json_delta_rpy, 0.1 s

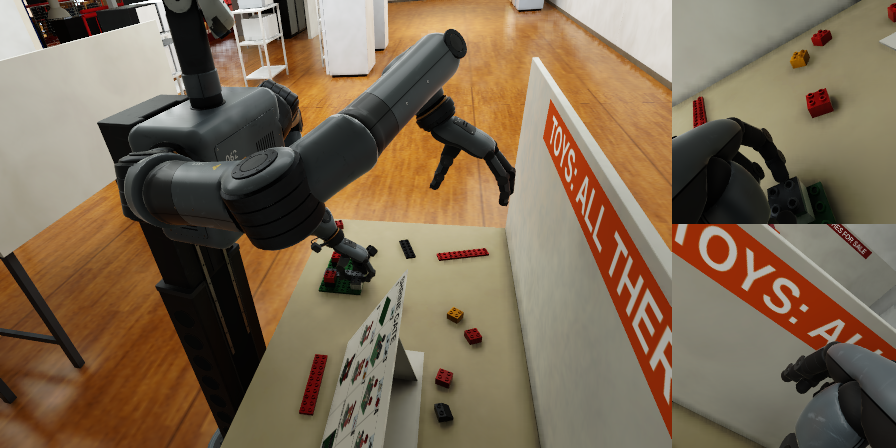R 537 50 1237, 0 0 -100, 100 0 0, 96, tips 17 -13 122, 29 106 123, 6 107 125, -18 107 121. L 229 234 787, 2 -14 -99, -95 -30 2, 14, tips 17 -25 108, 26 -67 109, 6 -44 64, -14 -43 57. Base. Camera 590 -631 1606, -36 76 -55, 92 37 -9

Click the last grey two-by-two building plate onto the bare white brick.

{"left": {"position": {"x": 0.1, "y": 0.1, "z": 0.8}, "thumb": {"thumb_x": -0.5, "thumb_y": 2.6, "thumb_z": 0.3}, "index": {"index_x": 0.0, "index_y": -3.2, "index_z": 0.3}}}
